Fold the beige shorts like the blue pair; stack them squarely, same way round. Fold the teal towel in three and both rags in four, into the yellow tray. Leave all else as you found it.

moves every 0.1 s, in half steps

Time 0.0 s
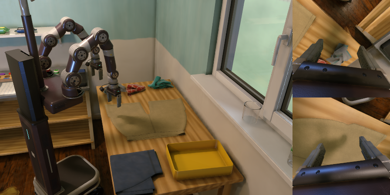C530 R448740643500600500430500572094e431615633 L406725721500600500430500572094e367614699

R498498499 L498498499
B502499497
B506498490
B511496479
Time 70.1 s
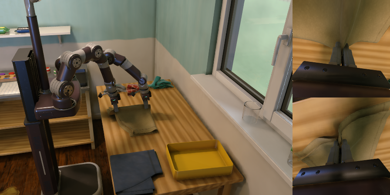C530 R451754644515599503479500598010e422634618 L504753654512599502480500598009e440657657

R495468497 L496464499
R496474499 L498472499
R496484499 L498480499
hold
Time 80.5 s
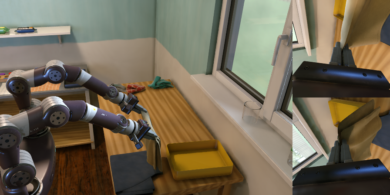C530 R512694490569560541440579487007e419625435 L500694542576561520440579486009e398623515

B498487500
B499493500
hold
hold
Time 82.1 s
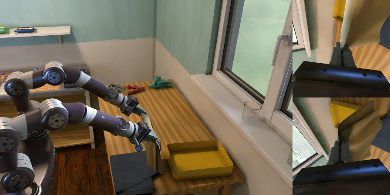C530 R512694486569560541440579486007e420625431 L500694538576561520440579486009e398623511

hold
hold
hold
hold
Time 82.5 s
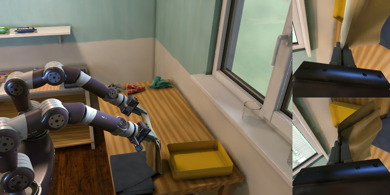C530 R512694486569560541440579486007e420625431 L500694538576561520440579486009e398623511

hold
hold
hold
hold
hold
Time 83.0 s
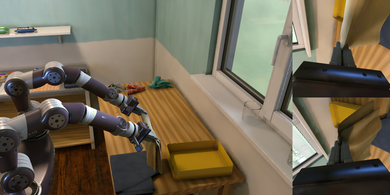C530 R512694486569560541440579486007e420625431 L500694538576561520440579486009e398623511

R498498499
hold
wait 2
R504500499 L504498501
R511500501501500498500 L513500502501500498500
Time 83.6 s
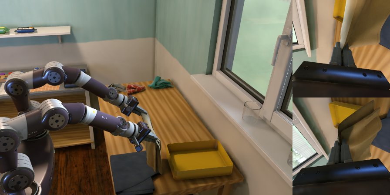C530 R513694486569560541440579486007e420625431 L501694538576561520440579486009e398623511

R522504504501500496500 L524504506501500496500
R529508506500500494500 L529508506502500493500
R529510506502500493500 L531512506502500491500
R526512505502500491500 L528514504502500491500
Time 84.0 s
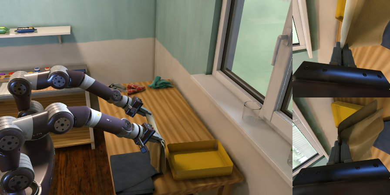C530 R518696488571558541442580487007e423631433 L506696540578559520442581487009e402629512

R520518505502500491500 L520516503504500491500
R511522503502502491500 L511520501504500493500
R504526499502500493500 L504526499502500493500
R498528499502500493500 L500530500
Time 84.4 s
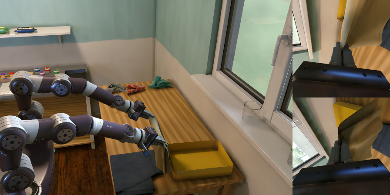C530 R522702489574553541446584488007e424642433 L511701540581554521447584488009e403639512

R495528497 L494528500501498496500
R491526496 L491524498
R488522493499502498500 L488520495501500496500
R485516492e497496505 L484516494e504490501
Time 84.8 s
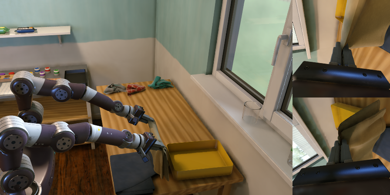C530 R521708488575552541447584488007e422650432 L510708540582553523448585488009e402645512

R481514493499502496500e501480504 L480512495501500496500e502482501
R479512493e501480504 L482508495e498490501
R470532496503500495500e497494503 L477520494e500496500
R464538498e494498502 L474524495501498498500e500494500
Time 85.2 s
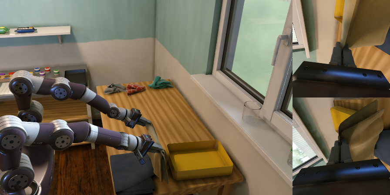C530 R518711487577551539449585488007e421647432 L506711539582552523450586489009e402642512

R466532497503498497500e494496502 L472524496e500494500
R471524494e497498505 L474522495501500498500e502496501
R475522493499500498500e499500504 L476522494e505498503
R481520493e499502504 L480520495e504500501
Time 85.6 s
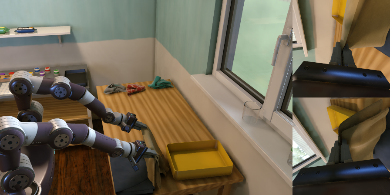C530 R512717486577549541451586489007e420646433 L500717538583550524451586489008e402641512

R486514494499502498500e499502504 L484516496e502504501
R488510495e502500501 L489510497e502502501
R493504496e502498501 Le504498501
Re502500499
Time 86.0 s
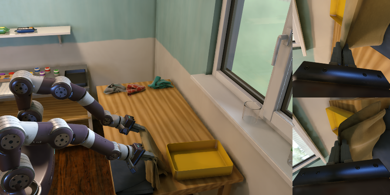C530 R509720486578549540451587489007e420646433 L498720538583550524451586489008e403641512

L498498499
hold
hold
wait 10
L500498500
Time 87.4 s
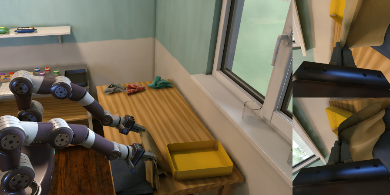C530 R509720486578549540451587489007e420646433 L498720538583550524451586489008e403641512

R504498501 L504498501
R513498502500498500500 L511498503e518498505
R520498505501498502500 L520500505500500500500e527498507
R524498506499500502500e514514504 L524502506499500502500e527502507
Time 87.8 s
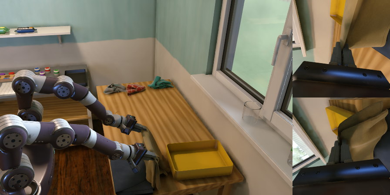C530 R512720487577549541450586489007e422647434 L501720538583551524451586489008e406641513

R524502506499500504500e514518504 L524502506e514500504
R520506505499500504500 L520504505499500502500
R513514502499500504500 L514516504499500504500
R506524500500500506500 L507526502500500506500
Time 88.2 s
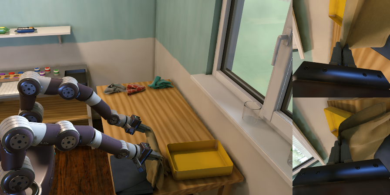C530 R517722488575553540447584488007e425651435 L506723540581554523448584488008e411643514

R493524498e502518499 L493522498500500506500e511508501
R479514493499500502500e491506498 L479514493e498500499
R466506489499500502500e486494496 L466506491e486496496
R457504489 L457506489499500502500
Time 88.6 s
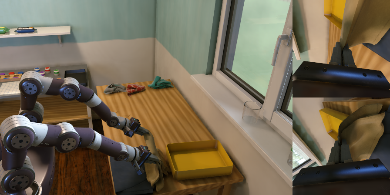C530 R514726487573555539444582488007e424652434 L502727539580556523445583488008e410643514

R455508488499500502500e489494497 L456506490e489482499
R457508487e486480496 L456508490499500502500e491482498
R462510490499500504500e494484500 L462510492499498504500e494486500
R464512491e496490501 L464514491e500488500
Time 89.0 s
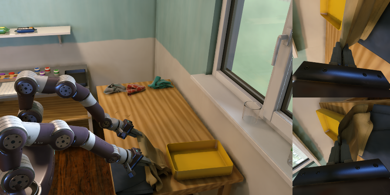C530 R505729485572557539443581487007e420648434 L493729537578558523443581487008e407640514

R466514491499500504500e494490502 L467516493501500504500
R466516491499500504500 L467518493499500504500
R468518490499500504500 L469518492499498504500
R471520492497500505500 L469520492500498506500
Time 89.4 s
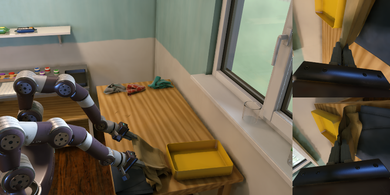C530 R498733483570560539440579487007e419646434 L486733535576561523441579487008e407639513

R473520493497500505500 L473520493
R475518493 L477518494499500504500
R481514493499500502500e501502502 L482514497e511500501
R488508495e500500500 L487508498501498502500e513496502
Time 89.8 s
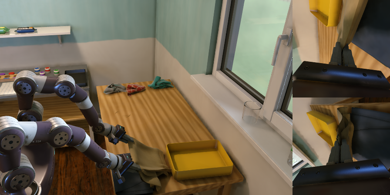C530 R493737482569562538438577486007e418646435 L482737534574563523438577486008e407639513

R493504498501500502500
L498500499
L498498499
hold
hold
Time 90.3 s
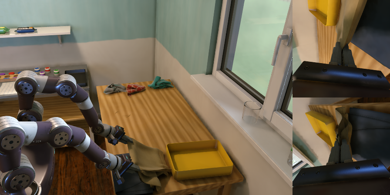C530 R492738482568562538438577486007e418646435 L481738534574563524438577486008e408639513

hold
R495502497 L496500499
R488506495 L489504497
R484510494499500502500 L482510497501500502500
R479512493 L480514495
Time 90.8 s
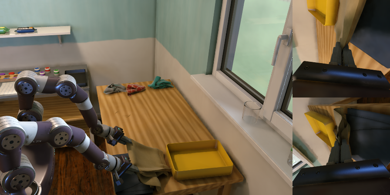C530 R491739482568563538437576486007e418646435 L479739534573564524437577486008e408640513

R475516493 L476516496499500502500
R473520493499500502500 L474518495499498504500
R473522493e501502502 L472520496e513504502
R473520491501502502500 L471522494501500504500
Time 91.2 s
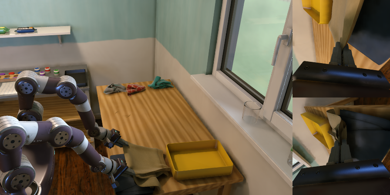C530 R485744481567564538436575485007e418647436 L474744533572566524436575486008e409641513

R473522491499502504500 L473522493
R473522491 L472522496499498502500
R473522491499500502500 L472522496499498504500
R473522491 L472522496e509510502
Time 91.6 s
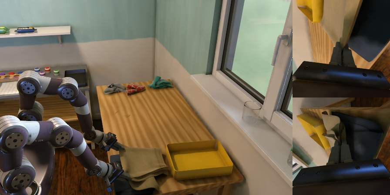C530 R480749480566566537434574485007e418648438 L468749532570568524434574485008e410643514

R473524491501500504500 L474522495501500502500e514512504
R475524493 L476522494501500502500e514514504
R475524493499500502500 L474524495499500502500
R473524491e504510513 L474524495
